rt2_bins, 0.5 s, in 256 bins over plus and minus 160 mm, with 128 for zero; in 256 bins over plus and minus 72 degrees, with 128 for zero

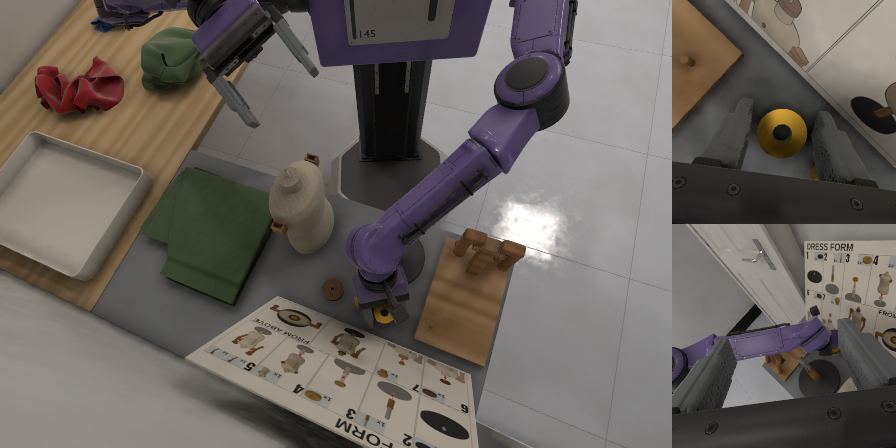R 415 -170 1183, 73 58 -36, 49 -81 -32, 94. L 642 -32 778, 40 9 -91, 23 -97 0, 56. Base. Camera 757 -38 1559, -38 -12 -92, -3 99 -12

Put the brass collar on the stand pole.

0 128 128 128 128 128 128 0 127 128 145 128 128 126 173 128 128 128
